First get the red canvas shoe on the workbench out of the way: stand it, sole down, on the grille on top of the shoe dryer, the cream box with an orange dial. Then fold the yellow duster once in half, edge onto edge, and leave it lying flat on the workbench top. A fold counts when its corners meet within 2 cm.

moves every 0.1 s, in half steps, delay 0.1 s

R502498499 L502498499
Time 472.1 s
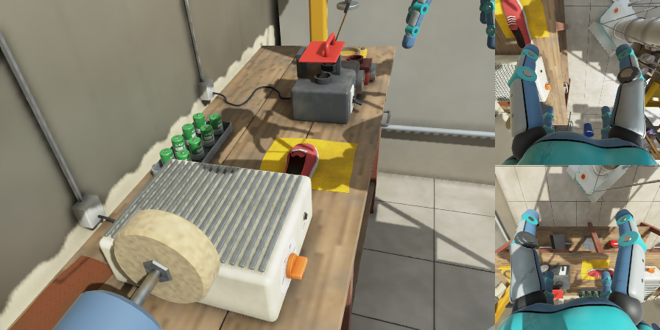C536 R634560436500600499409500459126t500427623i572500623m500572623r428500623e698523465 L570551391500600500591500542126t500573623i573500623m500427623r427500623e548498321

L499498498
L493496499503498501500
L481494502504496500500
L469492504507492501500
L455490503510488502500
L444490502512486501500
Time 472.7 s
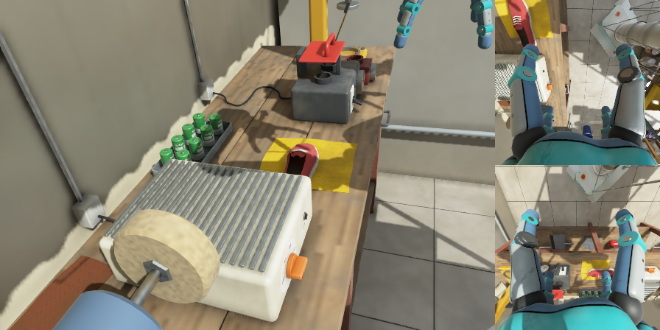C536 R634560436500600499409500459126t500427623i572500623m500572623r428500623e698523465 L566550392500600503589499545126t500573623i573500623m500427623r427500623e548499319

L433490503513484500500
L423494501515484499500
L417498497515482499500e491542471
L411506493515480499500e488552475
L398518495517478499500e485566478
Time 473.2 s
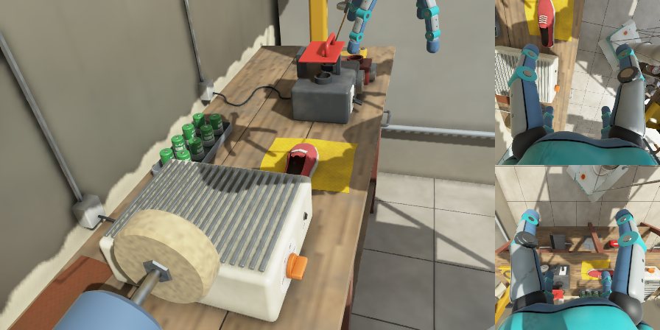C536 R634560436500600499409500459126t500427623i572500623m500572623r428500623e698523465 L547549392498599515582493557126t500573623i573500623m500427623r427500623e546507312

R499498498 L403534495514482496500e485570487
L412544497511484495500e485568501
L419556502508486494500e484576508
L432568510506490493500e483576521
R499498498e500500500 L444580522503494492500e483574534
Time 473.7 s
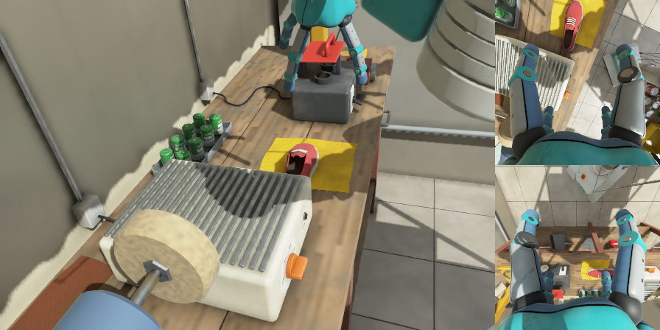C536 R634560436500600499409500459126t500427623i572500623m500572623r428500623e698523465 L521559392499596526570482569126t500573623i573500623m500427623r427500623e542526310

L455586532499498494500e484570547
L469588543496502495500e486564560
L483588554494506496500
L496582562492512497500
L506574565489514501500
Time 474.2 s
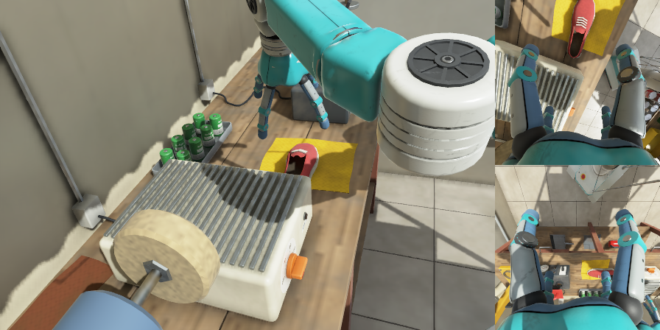C536 R634560436500600499409500459126t500427623i572500623m500572623r428500623e698522465 L510583401506597524568478570126t500573623i573500623m500427623r427500623e538544325

L514564567488516503500e500530580
L518554567487518506500e502518581
L519544564488518508500e505514577
L519532560489518510500e508508569
L517522551490516511500e509504562
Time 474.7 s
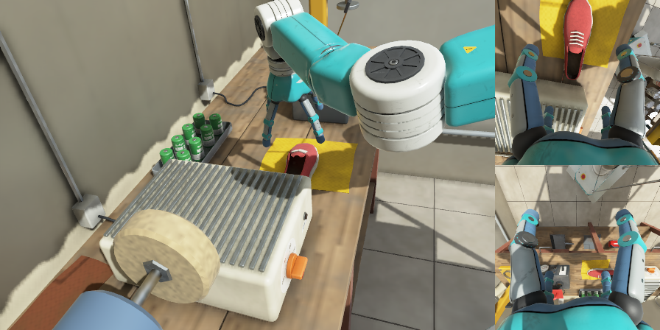C536 R634560436500600499409500459126t500427623i572500623m500572623r428500623e698522465 L513601419506599512579488560126t500573623i573500623m500427623r427500623e539552347

L517514545492514511500e510500555
L515510537493514508500e510498544
L511504528494510507500e507496534
L507500519496506506500
L502496510499504503500
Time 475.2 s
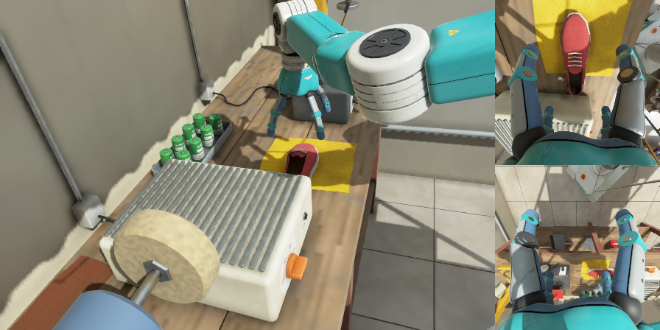C536 R634560436500600499409500459126t500427623i572500623m500572623r428500623e698523465 L517606431499600503587499550126t500573623i573500623m500427623r427500623e541552361

L503498501
hold
hold
hold
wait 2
L501494497
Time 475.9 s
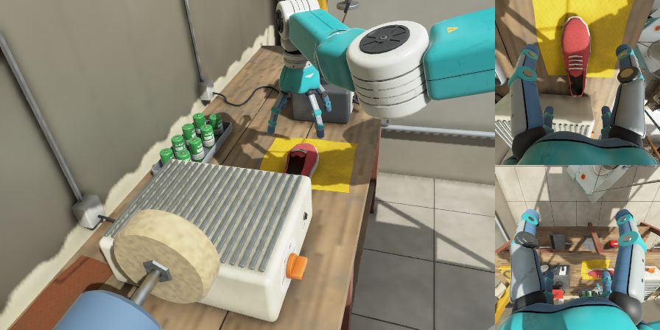C536 R634560436500600499409500459126t500427623i572500623m500572623r428500623e698522465 L517606432498600503588500548126t500573623i573500623m500427623r427500623e541552363

hold
L501496497
hold
hold
L494508496499498503500t500495500i495500500m500505500r505500500
L488524493499494503500
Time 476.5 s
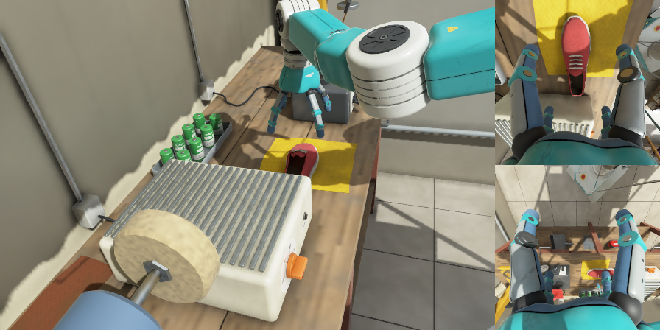C536 R634560436500600499409500459126t500427623i572500623m500572623r428500623e698522465 L517606432498600503588501548126t500573623i573500623m500427623r427500623e541552363

L492544493t500495500i495500500m500505500r505500500
L498560496t500496500i496500500m500504500r504500500
L500574500t500497500i496500500m500504500r504500500
L501580502t500497500i496500500m500504500r504500500
L500574500t500497500i496500500m500504500r504500500
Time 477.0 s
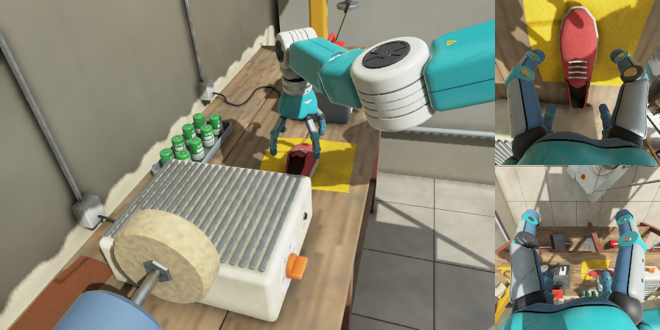C536 R634560436500600499409500459126t500427623i572500623m500572623r428500623e698522465 L515622431497600502586502551115t500565623i564500624m500436624r436500624e544558364

L501564497i496500500m500504500r504500500
L501546497t500497500i496500500m500504500r504500500
L502530499t500497500i496500500m500504500r504500500
L500516500t500497500i496500500m500504500r504500500
Lt500497500i496500500m500504500r504500500
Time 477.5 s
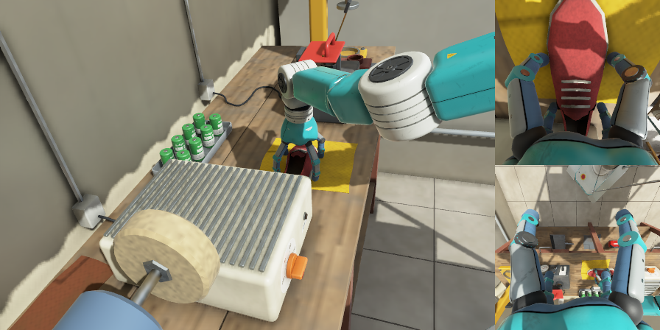C536 R634560436500600499409500459126t500427623i572500623m500572623r428500623e698522465 L515637431497600502586502551105t500560623i559500623m500442623r442500623e548564368

Lt500497500i501500500m500504500r504500500
Lt500502500m500504500r504500500
Lm500504500r504500500
Lm500504500r504500500
Lm500504500r504500500
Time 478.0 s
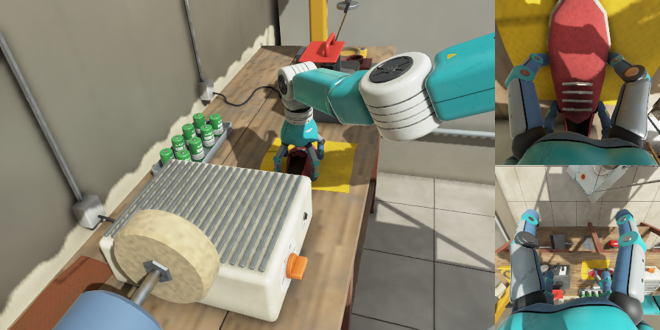C536 R634560436500600499409500459126t500427623i572500623m500572623r428500623e698522465 L515637431497600502586502551100t500560623i559500623m500447623r447500623e548565368

Lm500505500r505500500
Lm500505500r505500500
Lm500505500r505500500
Lm500505500r499500500
Lm500505500
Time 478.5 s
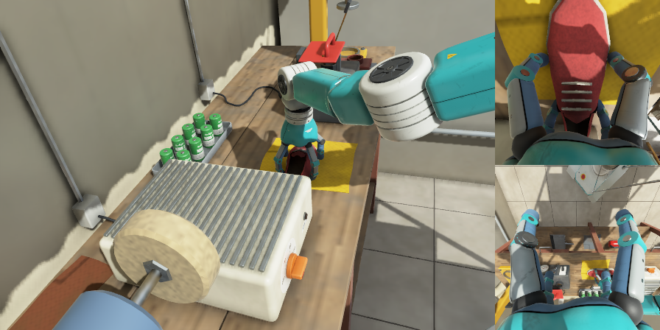C536 R634560436500600499409500459126t500427623i572500623m500572623r428500623e698522465 L515637431497600502586502551094t500561623i559500623m500454623r451500623e548565368

Lt500492500i496500501r505500500
Lt500485500i484500501m500515498r516500498
Lt500479499i474500499m500524495r526500496
Lt500480499i472500498m500527493r528500494
hold
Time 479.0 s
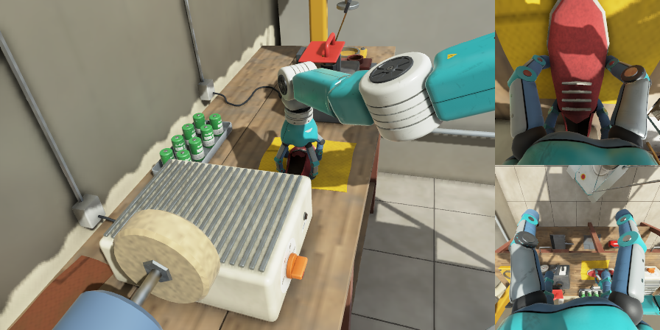C536 R634560436500600499409500459126t500427623i572500623m500572623r428500623e698522465 L515637431497600502586502551082t500554623i554500624m500458623r455500623e548565368

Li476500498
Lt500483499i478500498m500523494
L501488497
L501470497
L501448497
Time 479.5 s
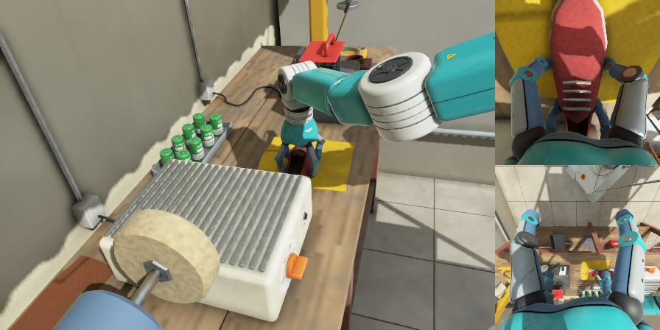C536 R634560436500600499409500459126t500427623i572500623m500572623r428500623e698522465 L515636431497600502586502551078t500551623i551500624m500460623r457500623e548564368

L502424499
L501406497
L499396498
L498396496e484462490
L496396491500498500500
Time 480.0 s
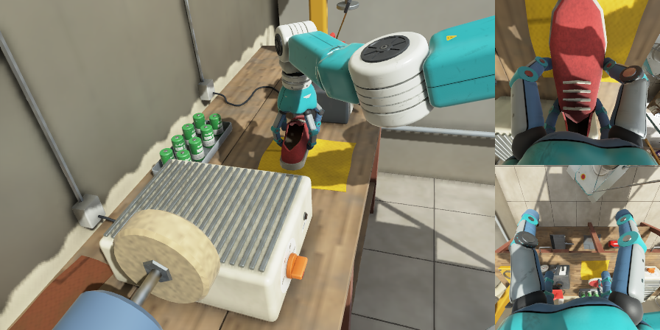C536 R634560436500600499409500459126t500427623i572500623m500572623r428500623e698522465 L515614431497600502586502551077t500551623i551500624m500460623r457500623e543556363

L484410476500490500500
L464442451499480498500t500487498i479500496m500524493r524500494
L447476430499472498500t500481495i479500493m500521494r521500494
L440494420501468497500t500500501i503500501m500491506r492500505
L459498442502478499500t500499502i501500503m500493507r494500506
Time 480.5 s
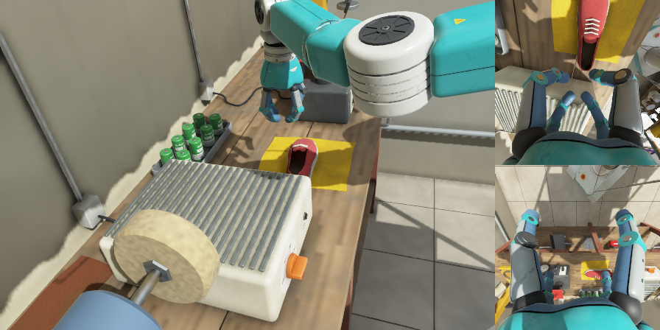C536 R634560436500600499409500459126t500427623i572500623m500572623r428500623e698522465 L506598419497600502577501564026t500527620i522500619m500488616r486500616e538547355

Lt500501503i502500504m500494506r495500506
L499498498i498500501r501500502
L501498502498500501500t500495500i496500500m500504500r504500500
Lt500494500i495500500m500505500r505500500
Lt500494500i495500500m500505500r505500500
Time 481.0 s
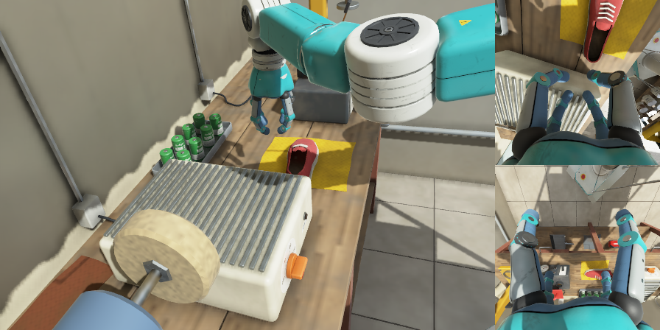C536 R634560436500600499409500459126t500427623i572500623m500572623r428500623e698522465 L502598415497600501572501569032t500527623i524500623m500481623r480500623e537546350

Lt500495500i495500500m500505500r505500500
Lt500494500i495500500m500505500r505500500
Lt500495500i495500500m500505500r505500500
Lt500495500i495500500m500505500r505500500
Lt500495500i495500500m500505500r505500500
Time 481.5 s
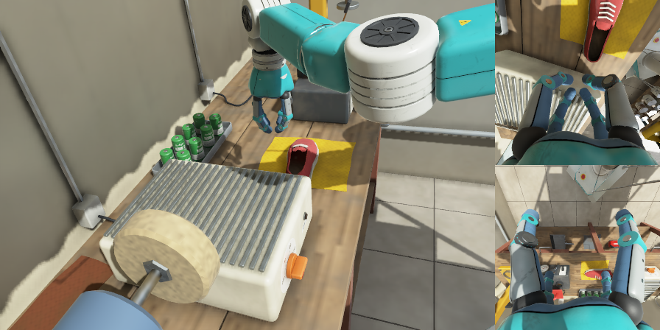C536 R634560436500600499409500459126t500427623i572500623m500572623r428500623e698522465 L502598415497600501572501569016t500518623i517500623m500488623r487500623e537546350

Lt500501500i501500500m500499500r499500500
Lt500510500i511500500m500486500r485500500
Lt500519500i516500500m500474500r480500500
Lt500522500i521500500m500472500r471500500
Lt500523500i524500501m500472500r470500500
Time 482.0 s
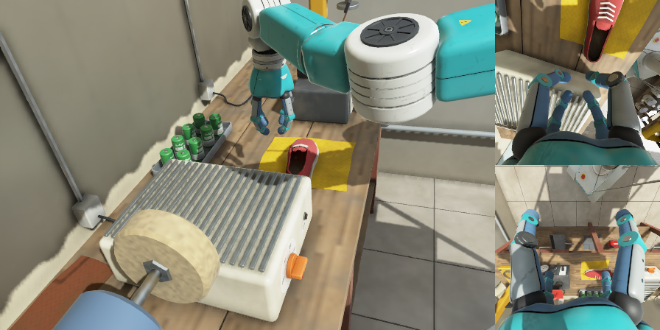C536 R634560436500600499409500459126t500427623i572500623m500572623r428500623e698522465 L502598415497600501572501569041t500529624i525500623m500475624r476500623e537546350

Lt500524500i531500500m500471500r471500500
Lt500528499i529500499m500469499r470500499
Lt500525500i524500500m500477500r478500500
Li514500500
Lt500506500i510500499m500492499r491500499
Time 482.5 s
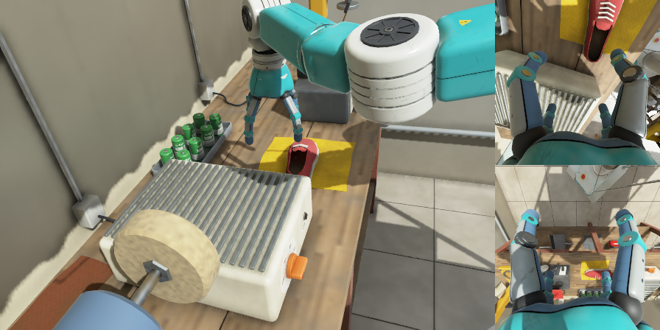C536 R634560436500600499409500459126t500427623i572500623m500572623r428500623e698522465 L502598415497600501572501569122t500569624i565500624m500433624r433500624e537546350

Lt500503499i506500499
Lm500497499
L504498503502492499500t500501500
L507500506502484499500
L510504511502476499500t500499500
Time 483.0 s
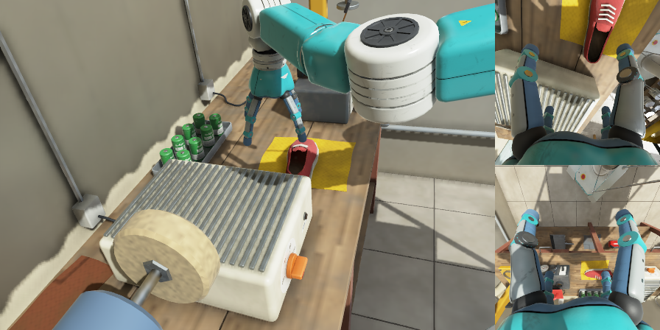C536 R634560436500600499409500459126t500427623i572500623m500572623r428500623e698522465 L502598415497600502569501572126t500574623i573500623m500428623r427500623e537546350

L512506516503470501500
L516506519504466500500
L516506519504466498500
L515508517504464498500
L515508517504464498500
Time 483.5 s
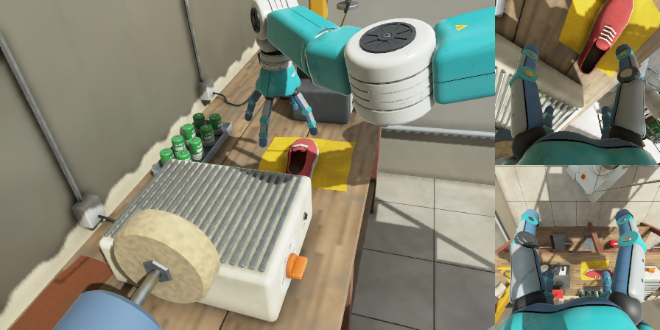C536 R634560436500600499409500459126t500427623i572500623m500572623r428500623e698522465 L506601420497600504545498589126t500573623i573500623m500428623r427500623e538548353

L516506519504464498500
L514506520504464500500
L516506519503464501500
L515508517502464499500
L513508518504464498500
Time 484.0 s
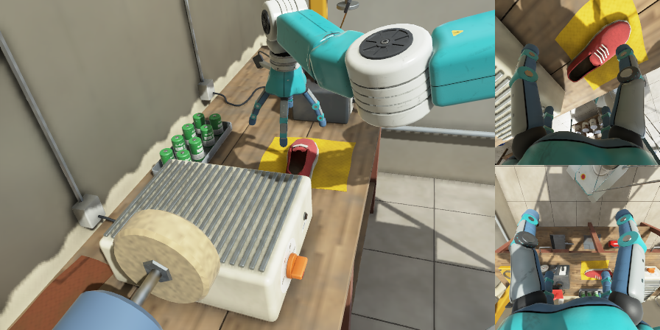C536 R634560436500600499409500459126t500427623i572500623m500572623r428500623e698522465 L510603426496600505512495599126t500573623i573500623m500428623r427500623e539551356

L514508520504464500500
L516508519504464500500
L517512518504464498500
L515516517504464498500
L513518518504464500500
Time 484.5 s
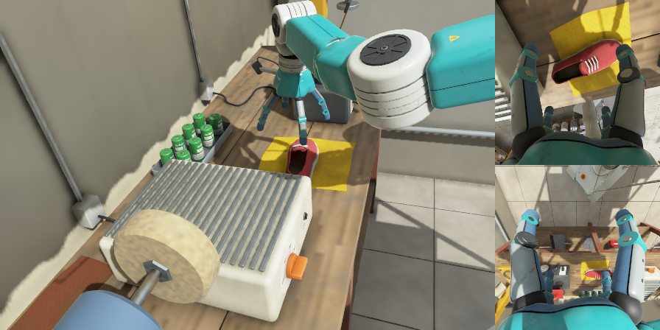C536 R634560436500600499409500459126t500427623i572500623m500572623r428500623e698522465 L513607431495600507477492597126t500573623i573500623m500428623r427500623e541554360

L516526519504464500500
L515534517502466499500
L510542513502476499500
L506540508502486499500
L503526501
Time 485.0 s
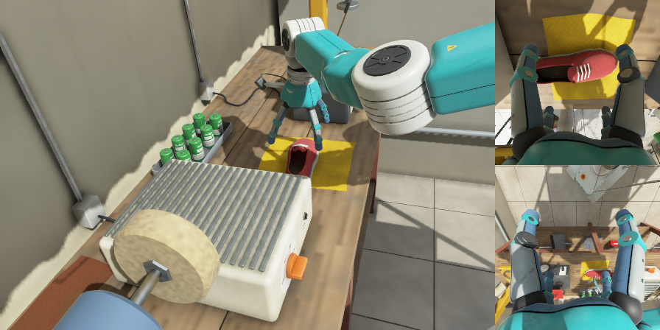C536 R634560436500600499409500459126t500427623i572500623m500572623r428500623e698522465 L516617436493599508451490587126t500573623i573500623m500428623r427500623e544559364

L502506499501498502500
hold
L501496497500500500500
L501500497t500496500i495500500m500505500r505500500
L500510500t500495500
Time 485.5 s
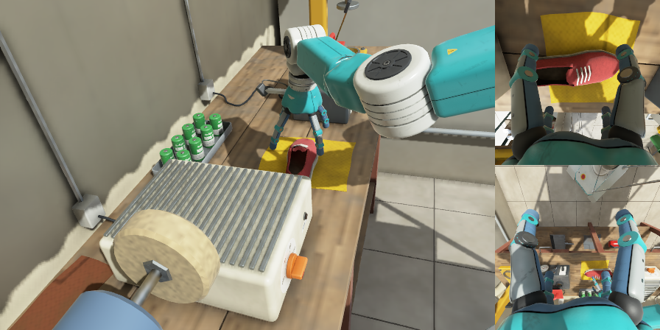C536 R634560436500600499409500459126t500427623i572500623m500572623r428500623e698522465 L517619436493599507449490585126t500572623i573500623m500428623r427500623e545561365

L500522500i496500500m500505500r505500500
L500536500500498500500t500496500i496500500m500505500r504500500
L500548500t500497500i496500500m500505500r504500500
L498552501502498499500t500497500i496500500m500505500r504500500
L498548501502498499500t500497500i497500500m500504500r504500500
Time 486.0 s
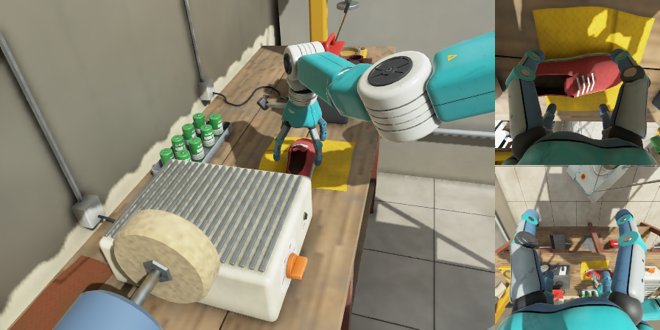C536 R634560436500600499409500459126t500427623i572500623m500572623r428500623e698522465 L516629436493599507448490585115t500565623i565500624m500437623r436500624e547564367

L499538498t500497500i497500500m500504500r504500500
L499526498t500497500i497500500m500504500r504500500
L499512498t500497500i497500500m500504500r504500500
L502502499t500497500i497500500m500505500r504500500
Lt500497500i497500500m500505500r499500500
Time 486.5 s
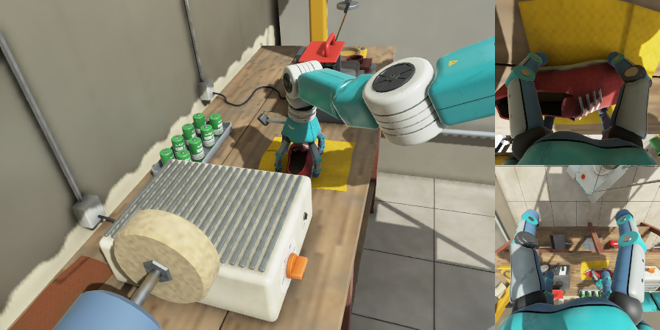C536 R634560436500600499409500459126t500427623i572500623m500572623r428500623e698522465 L516638436493599508448490585104t500560624i560500624m500443623r441500623e550567369

Lt500497500i497500500m500505500
Lt500497500i496500500m500505500
Lt500502500m500505500
Li496500500m500505500
Li496500500m500505500
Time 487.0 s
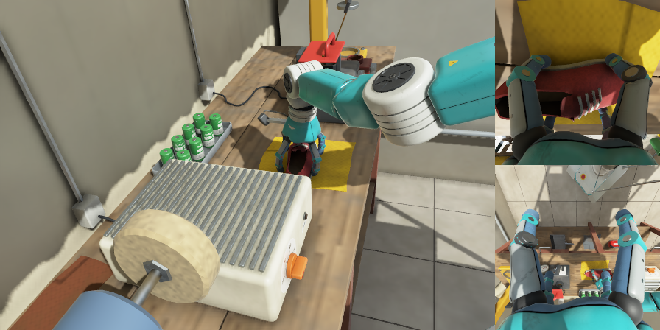C536 R634560436500600499409500459126t500427623i572500623m500572623r428500623e698522465 L516638437493599508447490584096t500559623i556500624m500450623r440500623e550567369

Li496500500m500499500
Li496500500
Li496500500
Li496500500
Li496500500
Li496500500
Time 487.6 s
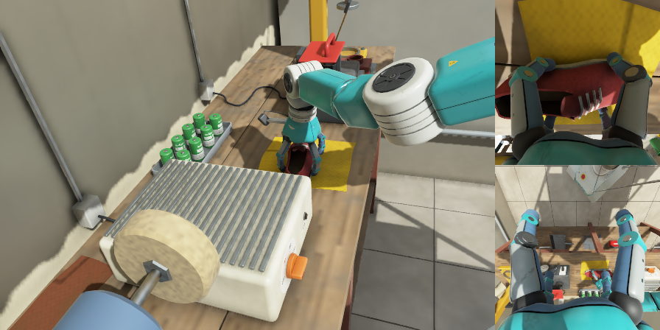C536 R634560436500600499409500459126t500427623i572500623m500572623r428500623e698522465 L516638436493599508447490584097t500560624i548500624m500450623r440500623e550567369

Li496500500
Li495500500
Lt500495500i499500500m500502500r501500500
Lt500490500i492500499m500509500r509500501
Lt500484500i484500497m500519498r519500501
Lt500480499i474500494m500528495r529500499
Lt500481499i475500494m500527495r528500499
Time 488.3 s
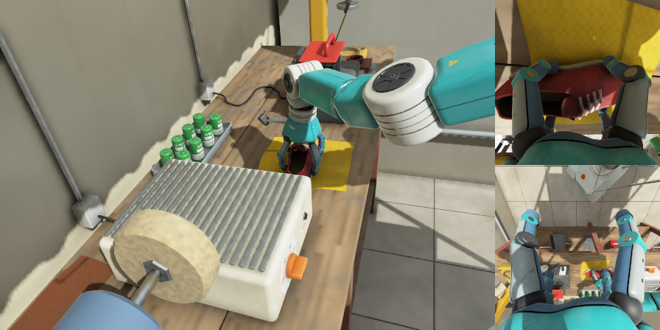C536 R634560436500600499409500459126t500427623i572500623m500572623r428500623e698522465 L516638437493599508448490585088t500554623i543500623m500452623r442500624e550567369

hold
L499484498e501502497
L499464498
L502438499m500524495
L501412497500498500500
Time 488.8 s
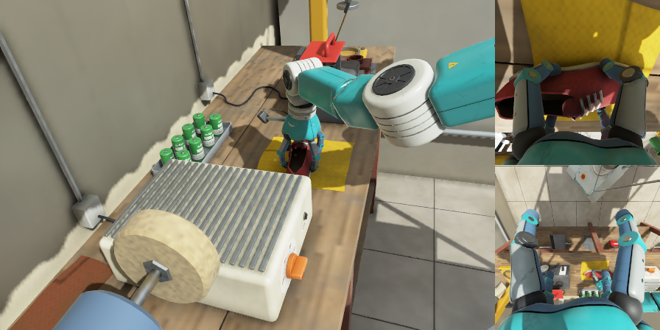C536 R634560436500600499409500459126t500427623i572500623m500572623r428500623e698522465 L516635436493599508448490585080t500550624i540500623m500456623r447500624e549567368

L497400493
L491396486500496500500
L480400472498490501500
L471408456500486500500
L459426440500482500500
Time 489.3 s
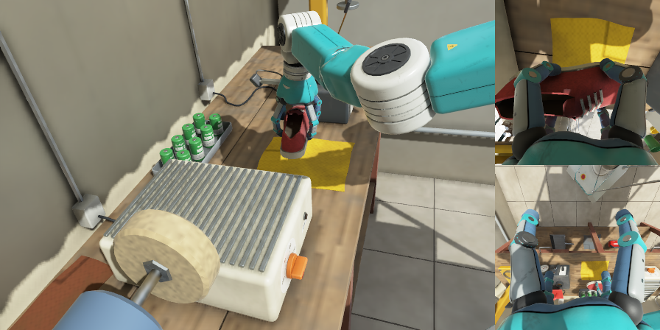C536 R634560436500600499409500459126t500427623i572500623m500572623r428500623e698522465 L514610434493599507444490582080t500550624i540500623m500456623r448500625e543557362

L448446427500478500500
L440466420499474498500
L439482418500472500500
L439492416500472500500i479499495m501523495r522499498e494494450
L439496416500474500500
